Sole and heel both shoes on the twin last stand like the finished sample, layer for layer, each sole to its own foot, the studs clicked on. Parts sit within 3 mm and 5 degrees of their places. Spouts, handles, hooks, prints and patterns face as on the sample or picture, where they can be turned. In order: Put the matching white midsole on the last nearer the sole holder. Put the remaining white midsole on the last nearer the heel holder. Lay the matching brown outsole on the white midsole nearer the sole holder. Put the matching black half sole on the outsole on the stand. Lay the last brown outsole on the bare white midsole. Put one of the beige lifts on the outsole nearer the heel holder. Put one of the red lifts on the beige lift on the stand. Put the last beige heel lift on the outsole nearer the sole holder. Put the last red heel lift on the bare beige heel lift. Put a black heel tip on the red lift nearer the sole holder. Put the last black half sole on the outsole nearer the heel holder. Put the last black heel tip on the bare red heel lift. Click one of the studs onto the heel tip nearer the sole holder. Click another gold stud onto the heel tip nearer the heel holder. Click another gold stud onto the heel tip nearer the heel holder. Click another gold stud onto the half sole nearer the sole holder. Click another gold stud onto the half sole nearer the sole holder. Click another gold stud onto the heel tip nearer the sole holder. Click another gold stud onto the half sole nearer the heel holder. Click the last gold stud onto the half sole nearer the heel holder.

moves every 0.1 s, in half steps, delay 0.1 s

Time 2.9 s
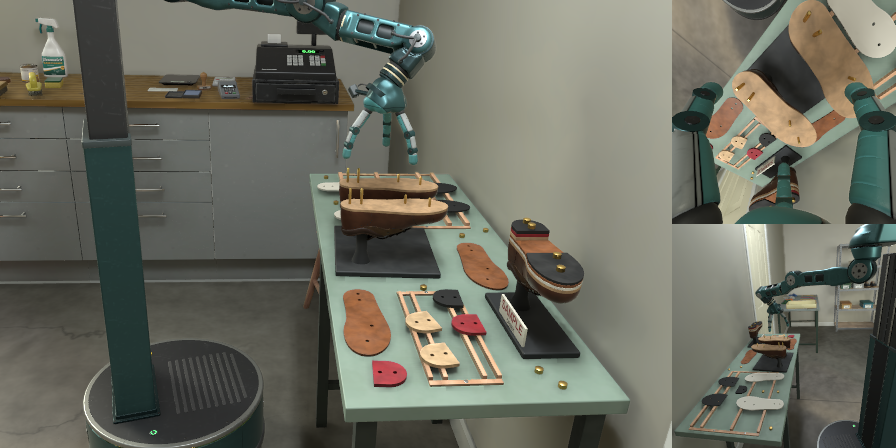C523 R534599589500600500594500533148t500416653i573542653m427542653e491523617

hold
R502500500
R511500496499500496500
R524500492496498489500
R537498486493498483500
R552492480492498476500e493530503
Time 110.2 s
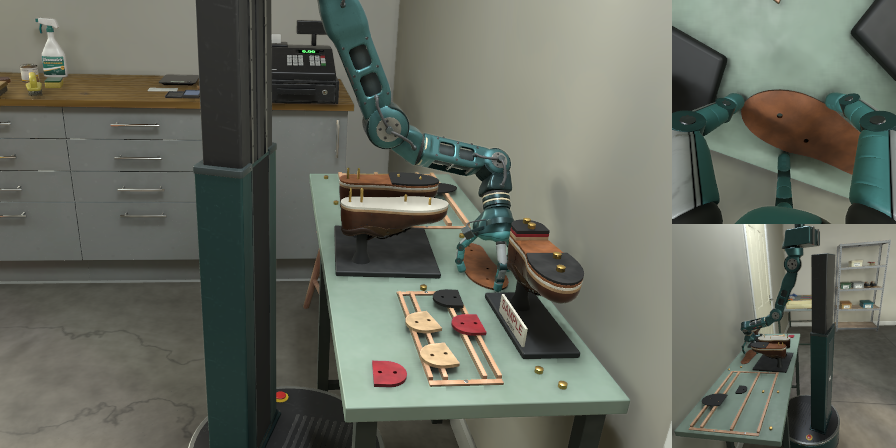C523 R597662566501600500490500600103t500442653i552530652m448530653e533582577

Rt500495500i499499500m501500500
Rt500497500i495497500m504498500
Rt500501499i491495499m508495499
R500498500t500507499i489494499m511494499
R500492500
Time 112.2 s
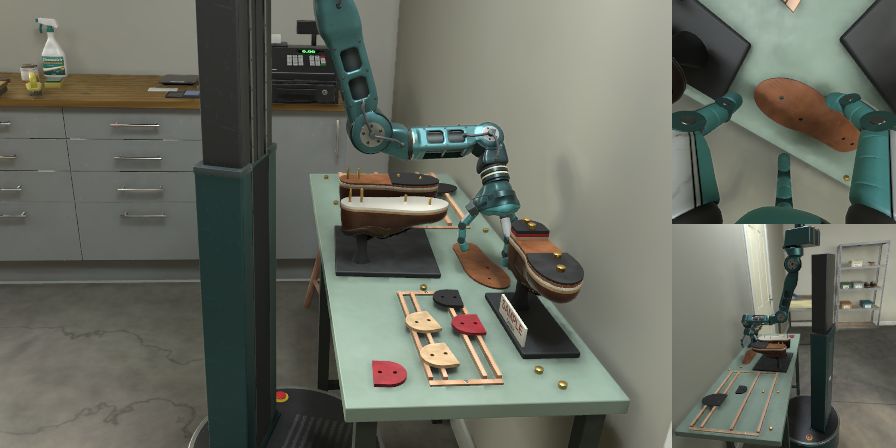C523 R598648567506600499478502597108t500437653i554531653m446531653e525585577

hold
R500500500
R504510501501500504500
R506522499501500508500
R506534499501500508500
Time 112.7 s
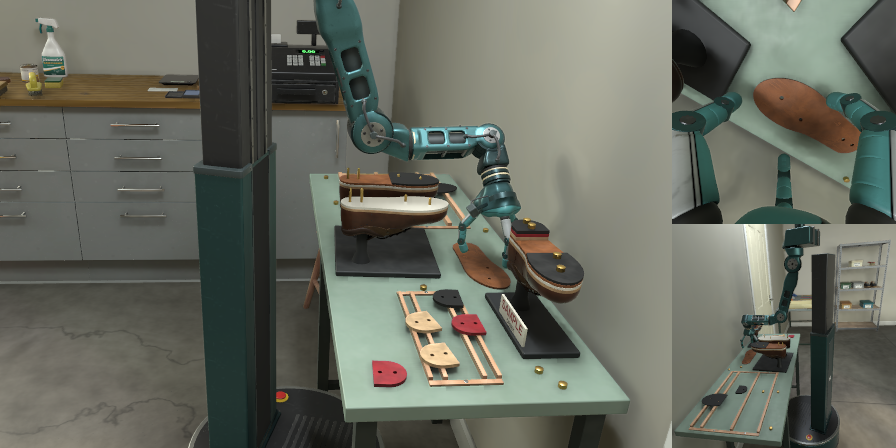C523 R598649567505600500477501597109t500437653i554531652m446531653e525584577

R504542499501500506500
R502544500501500504500
R500540500
R500534500
R500526500
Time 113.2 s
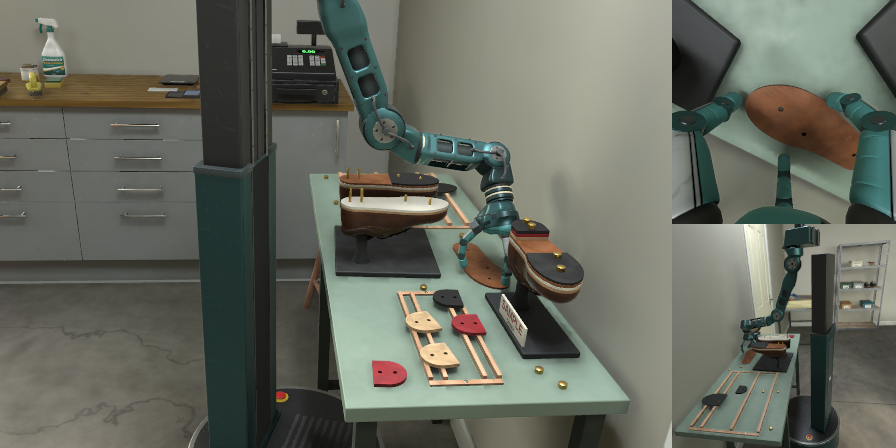C523 R599660567500600500477500597109t500437653i554531652m446531653e532582577

R500514500
hold
hold
Rt500504500i498499500m502499500
Rt500509500i493496500m507496500
Rt500512500i490494500m510494500
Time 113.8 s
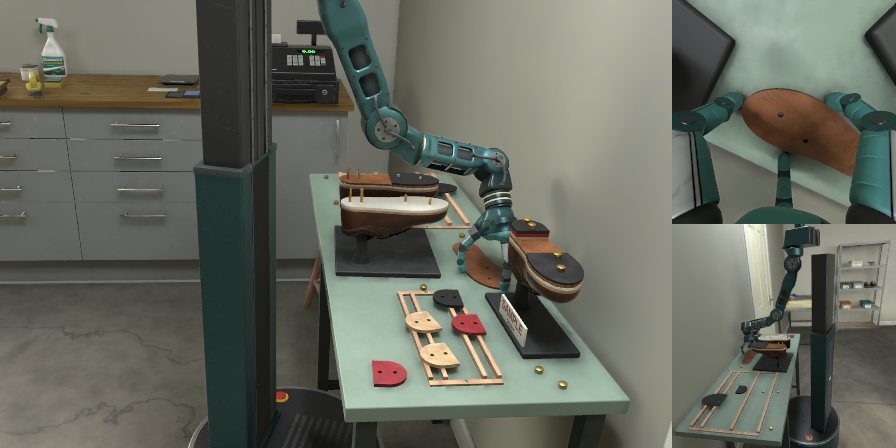C523 R599662567500600500477500597108t500438653i554531652m446531653e533582577

Ri490494500m510494500
Rt500495500i499500500m501500500
Rt500499500i495497500m505497500
Rt500502499i491495499m508495499
R500496500t500506499i490494499m509495499
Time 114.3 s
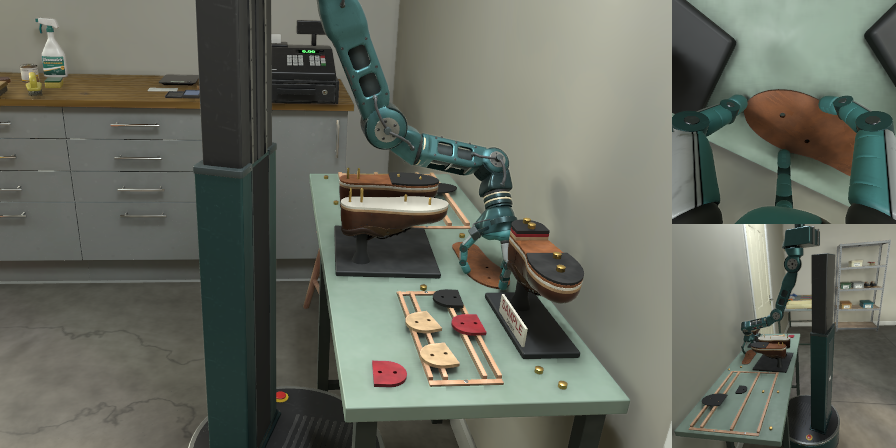C523 R599662567501600500477500597092t500444653i547527652m454527653e533582577

R500490500
R502482500
R500476500
R500470500
R500468500
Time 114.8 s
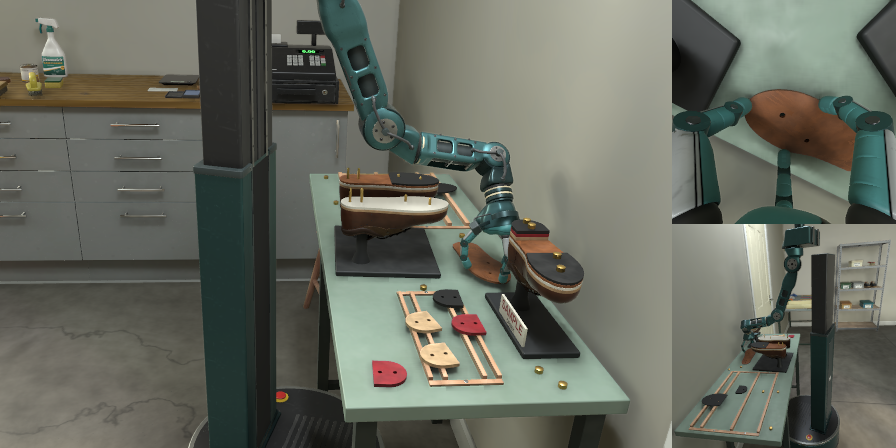C523 R599658567501600500477500597089t500449652i547527652m454527653e531582577

R500470500
R500476500
R500486500
hold
hold
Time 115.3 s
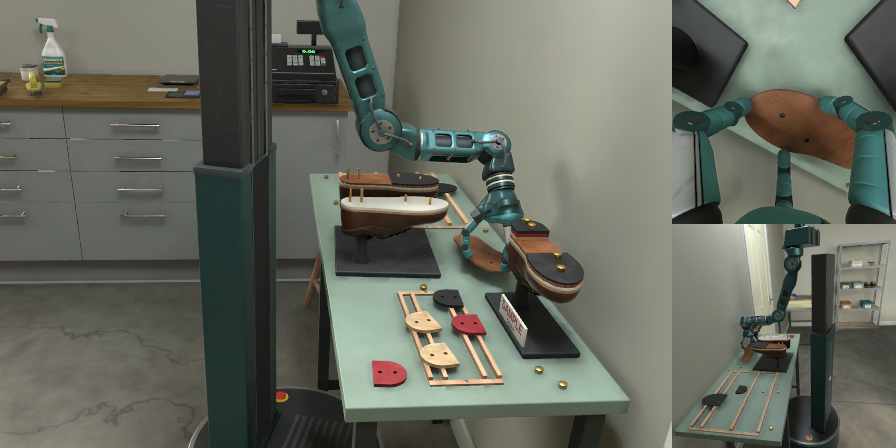C523 R599652567500600500477500597089t500449652i547527652m454527653e530583577

hold
R501490504500496500500
R503482509500492500500
R505478519500488500500
R506480527502484500500
R508480538502482500500
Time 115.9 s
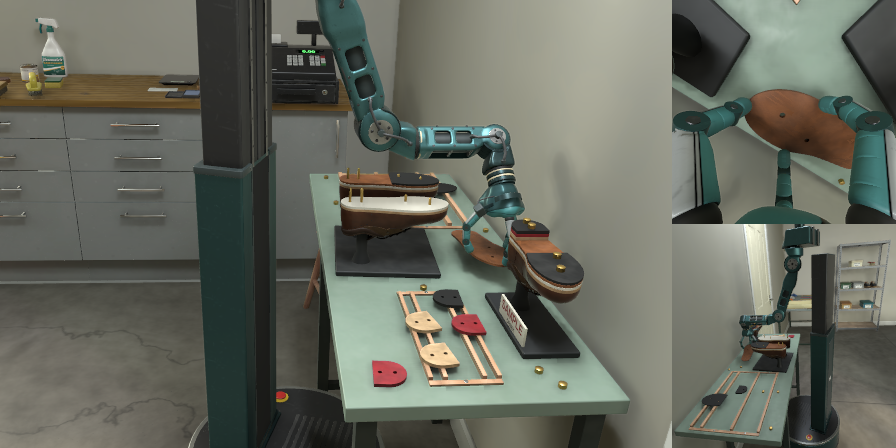C523 R600649569501600500471500596089t500449652i547527652m454527653e529583578

R509482544500482500500
R508484548500482500500
R508486550500480500500
R507486552502480500500
R507488552502482500500
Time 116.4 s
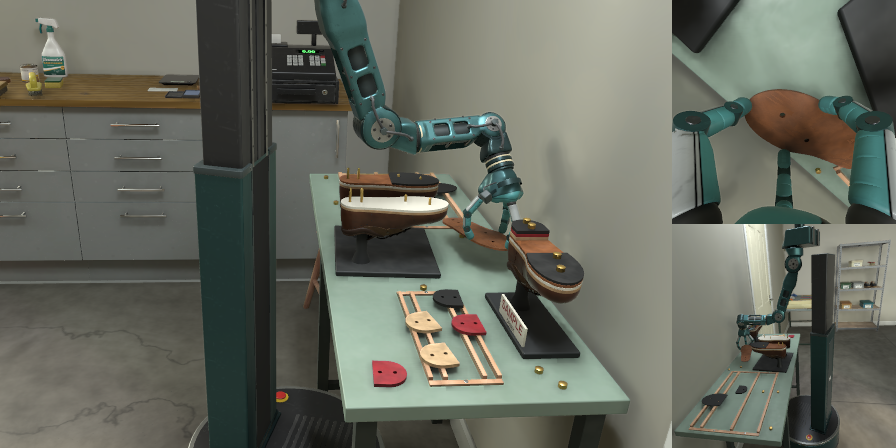C523 R602645581500600500455500589089t500449652i547527652m454527653e529583581

R505490552500482500500
R503490553500480500500
R501492553502480500500
R501492553502482500500
R501492553500482500500
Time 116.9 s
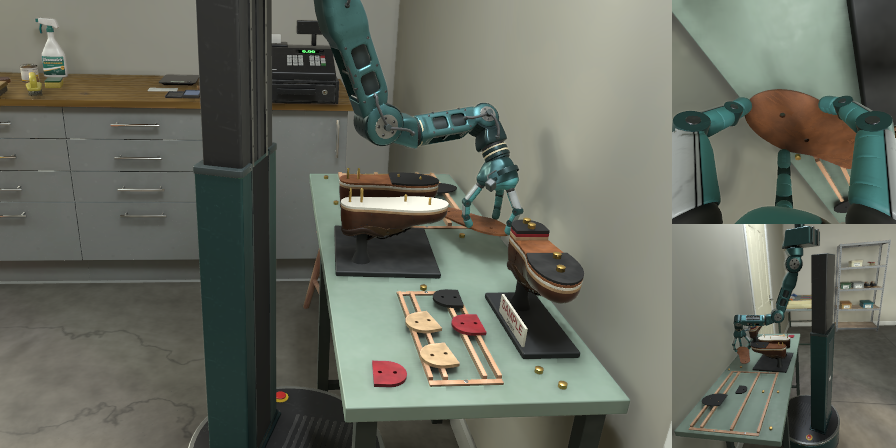C523 R603642595500600500440500580089t500449652i547527652m454527653e530582585

R501492555500482500500
R497494554502482500500
R495496552502480500500
R495496552502480500500
R495496552500482500500
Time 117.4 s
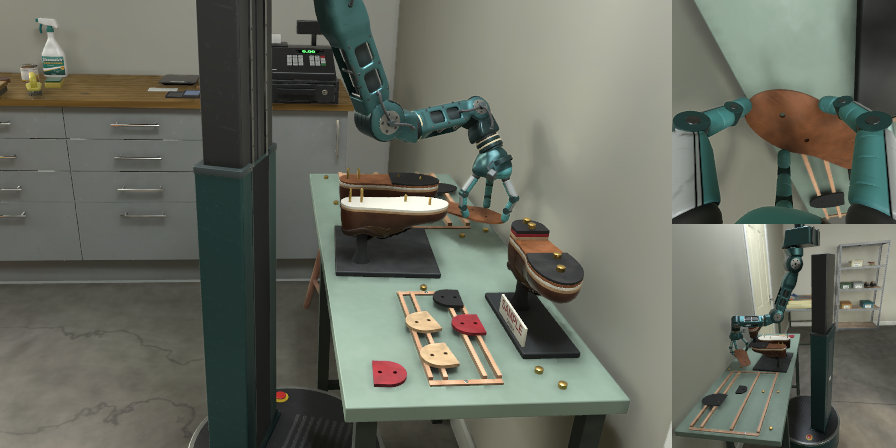C523 R602641610500600500427500568089t500449652i547527652m454527653e531581590

R493496552500482500500
R490498549500480500500
R488498549502480500500
R488498547502482500500
R486498546502482500500
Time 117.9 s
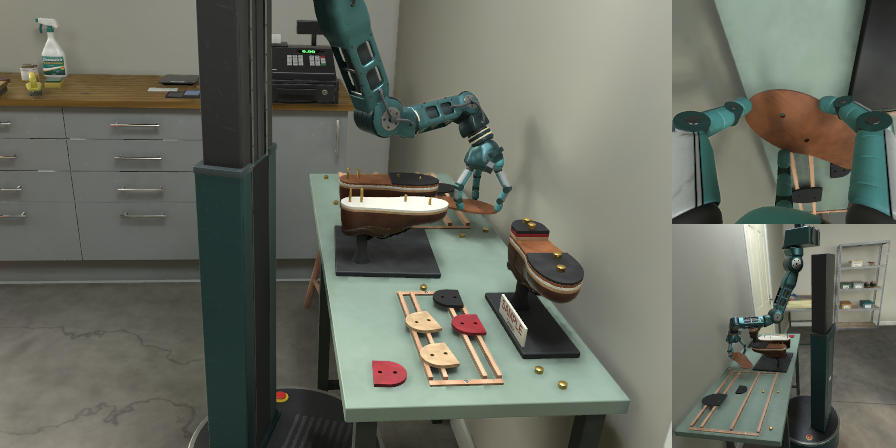C523 R600640623500600500416500555089t500449652i547527652m454527653e531580594

R484500546500482500500
R482500544500480500500
R481500543500480500500
R477502541502482502500
R475504538502482502500
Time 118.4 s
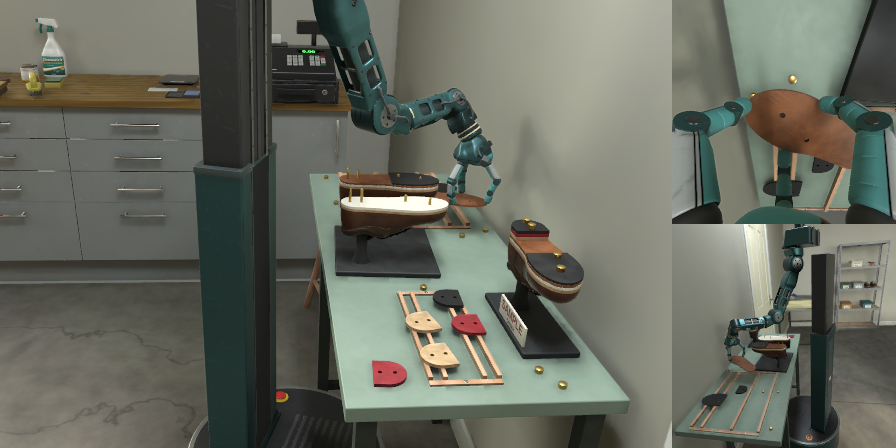C523 R596640634500600500409500541089t500449652i547527652m454527653e529580598

R476504536500480500500
R472504536500480500500
R470504533500482500500
R468506533502482500500
R467506529502482500500
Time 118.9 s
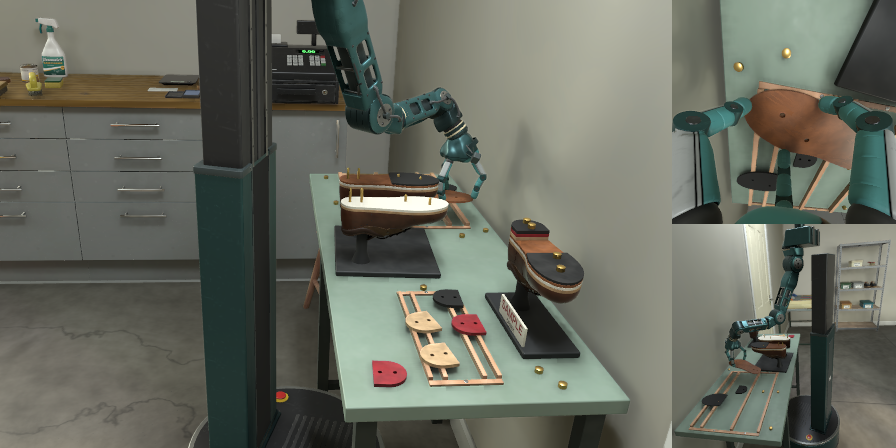C523 R588641644500600500403500523089t500449652i547527652m454527653e526580600

R465506527500482500500
R461508524500480500500
R460510524500480502500
R458510519502482502500
R456510519502482500500
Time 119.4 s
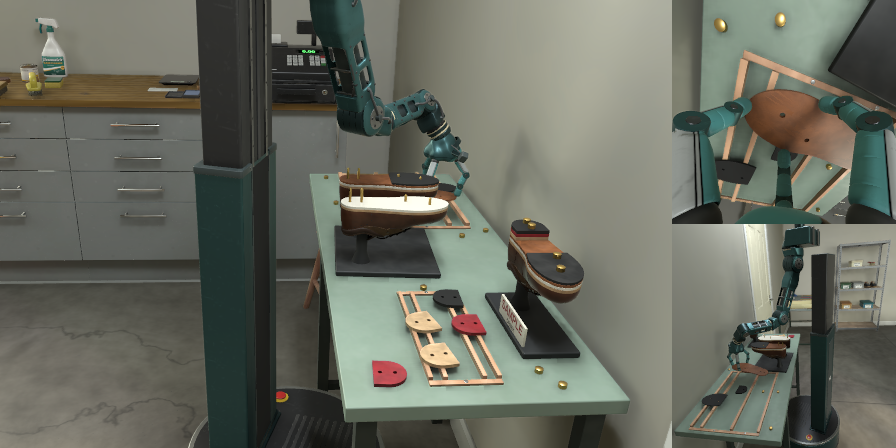C523 R578644651500600500400500505089t500449652i547527652m454527653e521582600

R455510515500482500500
R455510513500482500500
R458510509500482502500
R460510507500484502500
R469508503500488500500
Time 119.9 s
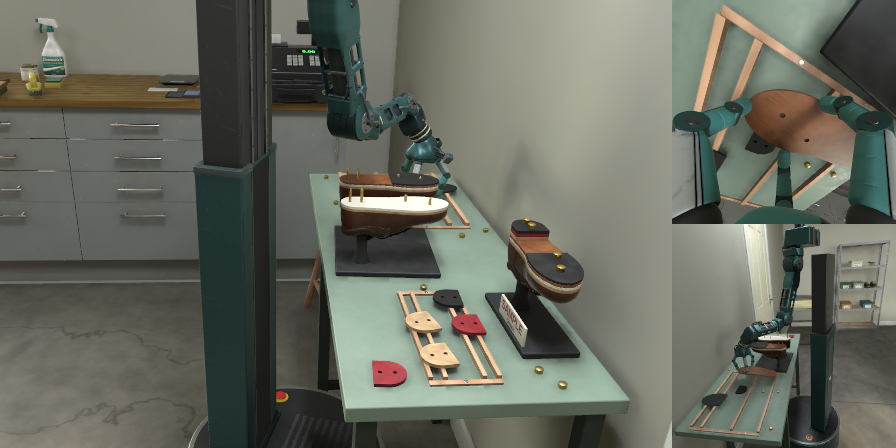C523 R567647655500600500401500489089t500449652i547527652m454527653e515584597

R477506502502492500500
R488504500
hold
hold
hold
R500508502
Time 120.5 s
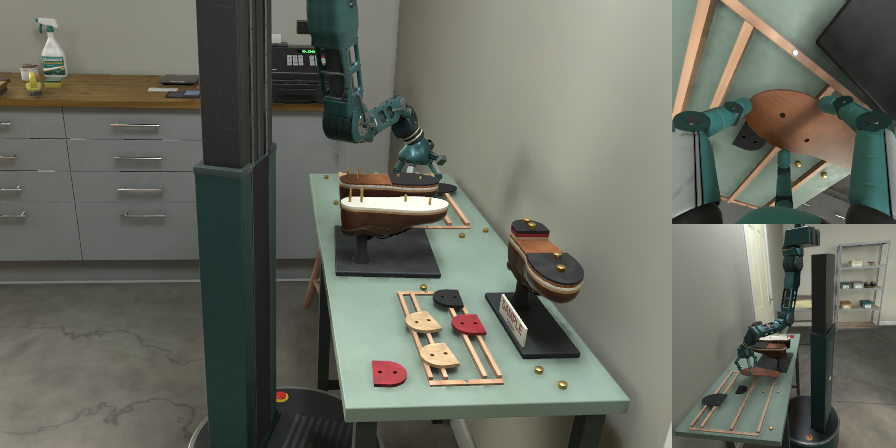C523 R562648655500600501401500484089t500449652i547527652m454527653e513585595

R500516500498500500500
R500520500
R500520500
R500522500
R498522500
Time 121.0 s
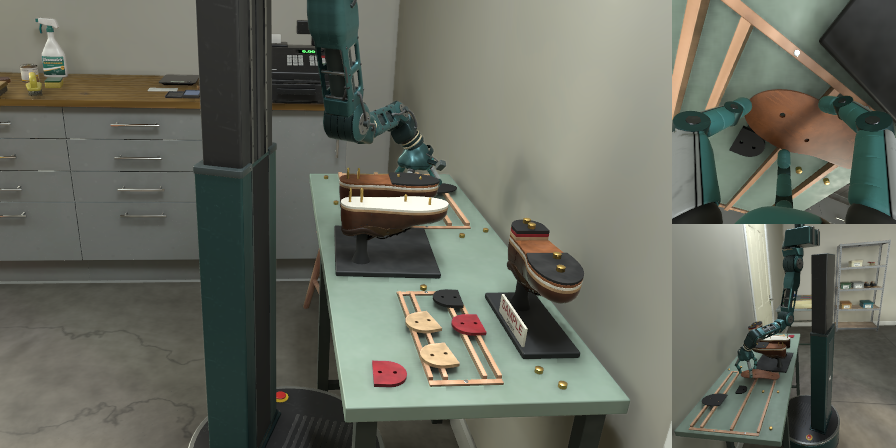C523 R563652655500600500401500484089t500449652i547527652m454527653e513584596

R500520500
R500520500
R500520498
R500516498
R500510500
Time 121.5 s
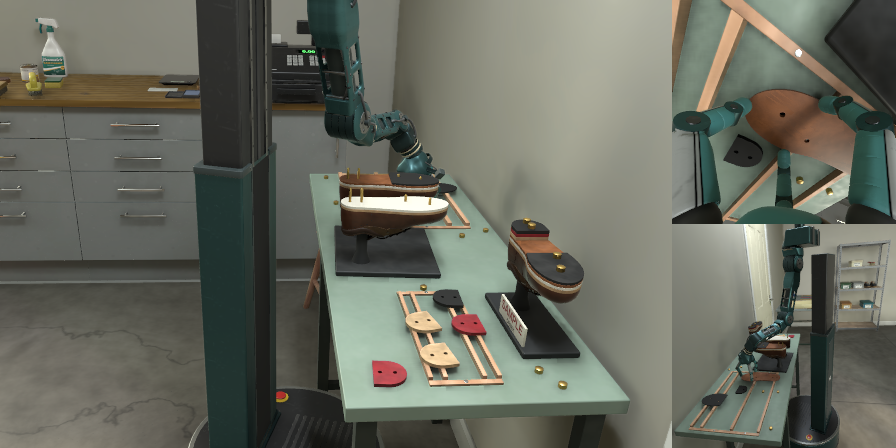C523 R562658655500600500401500484089t500449652i547527652m454527653e514584597

hold
hold
hold
hold
hold
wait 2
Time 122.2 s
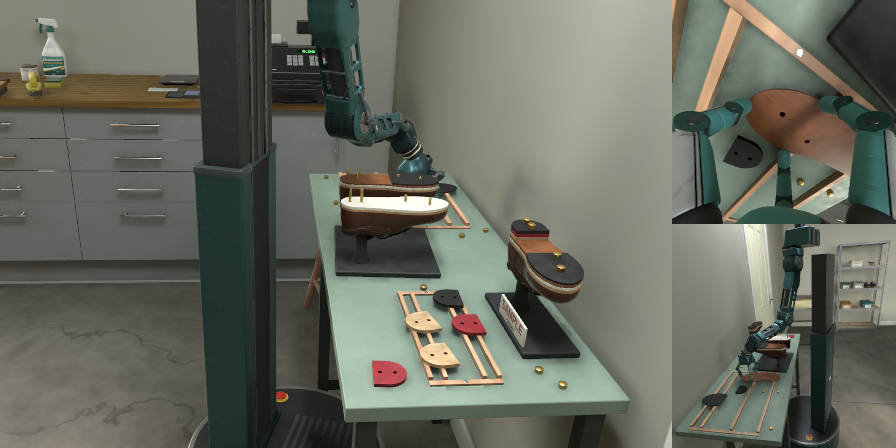C523 R562658655500600500401500484089t500449652i547527652m454527652e514584597

hold
Rt500499501i493496500m506496500
Rt500494500i500500501m499500500
Rt500489500i506504500m493504500
Rt500489500i508505500m491505500
Rt500493500i509505499m490506500
Ri504503500m495503500
